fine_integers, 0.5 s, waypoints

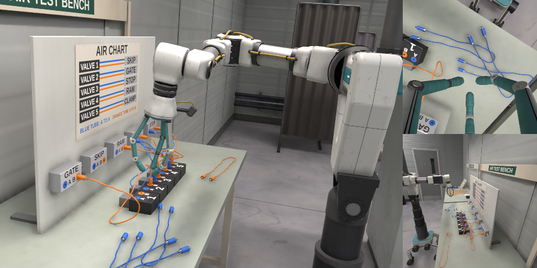R 516 34 241, 14 0 -99, 1 100 1, 26, tips 0 -19 200, 17 10 200, -16 9 200. Base. Camera 183 948 607, 21 -94 -26, -97 -23 7
51561,3364,24138,164,30049,80,2577,0,-1945,19966,1686,956,19960,-1649,947,19987,0,0,0

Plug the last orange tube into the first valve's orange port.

49445,-15741,19565,-1501,30104,1443,2574,0,-1904,19972,1697,954,19955,-1652,955,19982,2,-14,0
